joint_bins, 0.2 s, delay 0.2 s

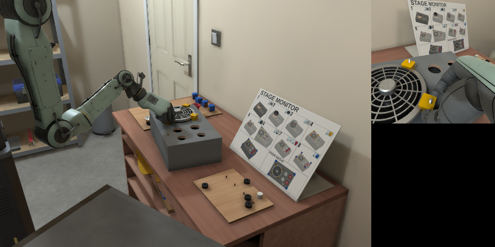R joints -19 -5 117 -33 -82 85, 554 52 142, 38 19 -90, 47 -88 1, 11, tips 20 36 148, 20 79 150, 8 54 76, -13 51 68. Torso joints 794. Base. Camera -69 -1046 747, 49 75 -45, 83 -56 -2

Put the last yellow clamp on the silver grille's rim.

128 128 129 128 127 128 28 128 116 131 126 139 130 128 128 128 128 128 128 128 128 128 128
